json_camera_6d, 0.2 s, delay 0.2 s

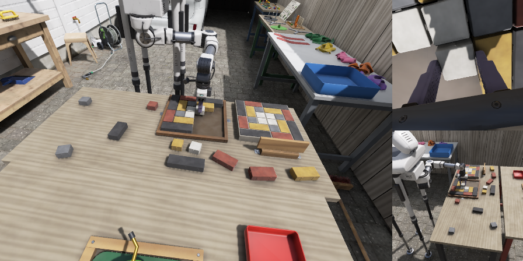R 23 -123 956, -7 74 67, 9 -67 74, 49. Base. Camera 1405, 6 -73 -68
{"arm": {"position": [0.023, -0.123, 0.956], "rotation": [-0.994, -0.111, 0.021, 0.090, -0.665, 0.741], "gripper": 0.049}, "base": [0.000, 0.000, 0.000]}

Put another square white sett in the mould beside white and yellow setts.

{"arm": {"position": [0.022, -0.123, 0.958], "rotation": [-0.993, -0.113, 0.020, 0.091, -0.665, 0.741], "gripper": 0.064}, "base": [0.000, 0.000, 0.000]}
